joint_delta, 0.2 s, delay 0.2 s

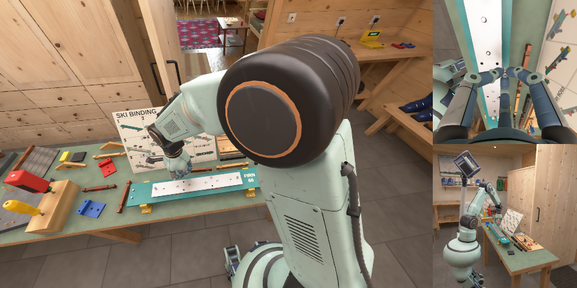R joints -39 23 107 -6 45 72, 358 296 116, -1 0 -100, 87 -49 -1, 7, tips 0 -11 146, 10 5 147, -10 6 147. Torso joints 283. Base. Head -9 52. Camera 47 199 678, 61 -9 -78, -15 -99 0

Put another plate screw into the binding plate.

R497500505499495503493t500503498i493498496m506496496 B500500500
